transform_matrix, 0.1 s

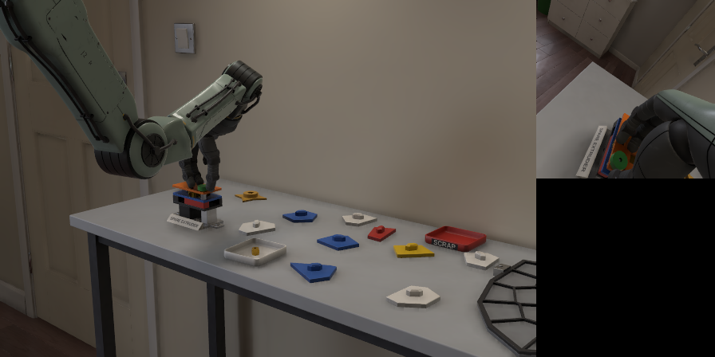R 623 235 105, 0 0 -100, 9 100 0, 36, tips 19 29 148, 31 84 150, 8 84 150, -14 48 79. Camera -401 -961 499, 70 68 -24, 69 -72 -1
matrix: -0.996 0.093 0.001 0.623 0.093 0.996 0.000 0.235 -0.001 0.000 -1.000 0.105; gripper: 0.036; thumb: 0.019 0.029 0.148; index: 0.031 0.084 0.150; middle: 0.008 0.084 0.150; ring: -0.014 0.048 0.079

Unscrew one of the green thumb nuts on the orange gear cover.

matrix: -0.996 0.094 0.001 0.628 0.094 0.996 -0.003 0.247 -0.002 -0.003 -1.000 0.105; gripper: 0.026; thumb: 0.020 0.029 0.148; middle: 0.008 0.083 0.150; ring: -0.014 0.048 0.080
